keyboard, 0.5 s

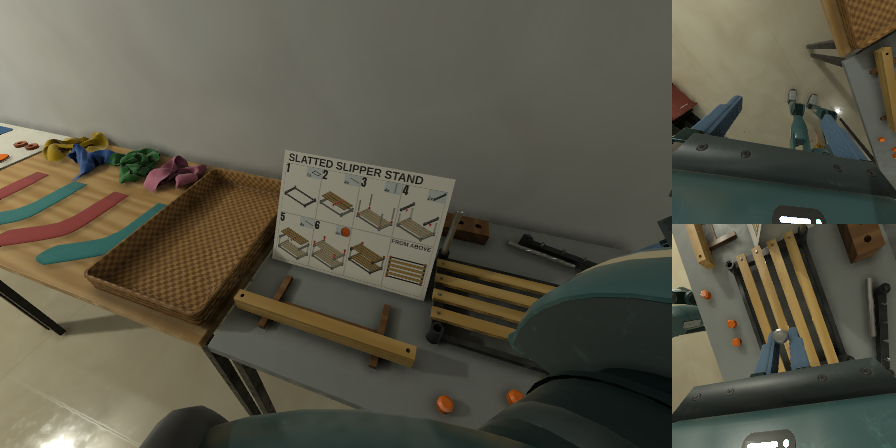R 500 393 313, -43 88 20, 46 1 89, 15. L -447 264 113, 0 100 0, 90 0 43, 110. Base. Camera 1417, 0 67 74, 100 0 0

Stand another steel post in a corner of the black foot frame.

R> d58 r7 s102 i1 q6 x8
